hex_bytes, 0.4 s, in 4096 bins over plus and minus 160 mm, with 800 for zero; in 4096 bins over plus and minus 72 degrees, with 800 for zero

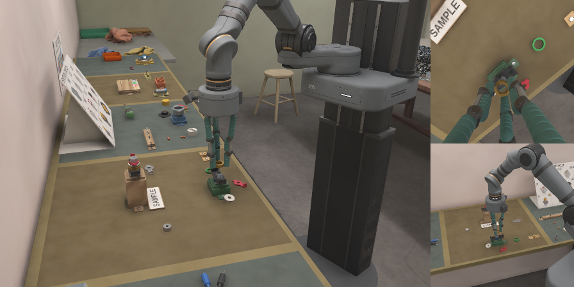R 7 472 972, 0 100 0, -23 0 97, 27. Base. Camera 562, 0 40 92, 100 0 0

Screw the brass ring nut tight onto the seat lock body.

7FF801871800800800D81800800800
